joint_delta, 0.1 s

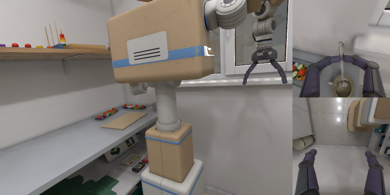R joints -31 128 14 139 -51 5 66, 248 -383 262, 0 0 -100, 0 100 0, 126, tips 0 -74 146, 0 74 147. L joints 14 -7 12 99 15 -49 73, 563 384 218, 83 25 -50, 29 -96 0, 4, tips 0 12 130, 0 -9 130. Torso joints 692. Base. Camera -646 -362 381, 79 58 -18, 57 -81 -12

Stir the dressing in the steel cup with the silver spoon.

L491497518451465556522496t500497498i500504498 B500500500
